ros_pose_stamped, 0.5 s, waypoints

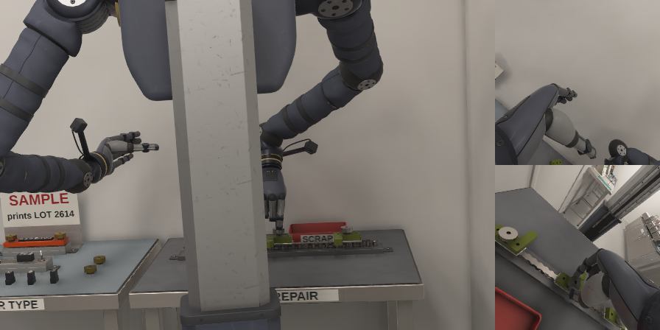R 413 -132 64, 0 1 -100, -100 9 0, 11, tips 16 29 124, 16 64 126, 7 46 63, -10 43 56, -22 42 51. L 457 158 278, 39 -92 6, -91 -40 -11, 96, tips 15 12 123, 21 -106 124, 4 -106 125, -13 -107 122, -28 -104 102. Camera -1419 21 527, 98 -5 -17, -6 -100 -6
right_pose: {position: {x: 0.4127, y: -0.1324, z: 0.0645}, orientation: {x: -0.675, y: 0.737, z: 0.004, w: 0.005}}
right_gripper: {position: 0.0108}
right_thumb: {thumb_x: 0.0159, thumb_y: 0.0291, thumb_z: 0.1240}
right_index: {index_x: 0.0165, index_y: 0.0644, index_z: 0.1255}
right_middle: {middle_x: 0.0066, middle_y: 0.0455, middle_z: 0.0626}
right_ring: {ring_x: -0.0100, ring_y: 0.0428, ring_z: 0.0560}
right_little: {little_x: -0.0219, little_y: 0.0421, little_z: 0.0507}
left_pose: {position: {x: 0.4565, y: 0.1583, z: 0.2775}, orientation: {x: 0.551, y: -0.410, z: 0.629, w: 0.365}}
left_gripper: {position: 0.0960}
left_thumb: {thumb_x: 0.0150, thumb_y: 0.0120, thumb_z: 0.1231}
left_index: {index_x: 0.0211, index_y: -0.1056, index_z: 0.1242}
left_middle: {middle_x: 0.0040, middle_y: -0.1062, middle_z: 0.1253}
left_ring: {ring_x: -0.0126, ring_y: -0.1069, ring_z: 0.1215}
left_little: {little_x: -0.0281, little_y: -0.1044, little_z: 0.1022}

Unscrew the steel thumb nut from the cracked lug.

right_pose: {position: {x: 0.4134, y: -0.1324, z: 0.0647}, orientation: {x: -0.737, y: 0.675, z: -0.002, w: 0.002}}
right_gripper: {position: 0.0178}
right_thumb: {thumb_x: 0.0159, thumb_y: 0.0240, thumb_z: 0.1240}
right_index: {index_x: 0.0160, index_y: 0.0693, index_z: 0.1257}
right_middle: {middle_x: 0.0066, middle_y: 0.0456, middle_z: 0.0626}
right_ring: {ring_x: -0.0102, ring_y: 0.0427, ring_z: 0.0558}
right_little: {little_x: -0.0216, little_y: 0.0421, little_z: 0.0506}
left_pose: {position: {x: 0.4565, y: 0.1586, z: 0.2777}, orientation: {x: 0.551, y: -0.410, z: 0.629, w: 0.365}}
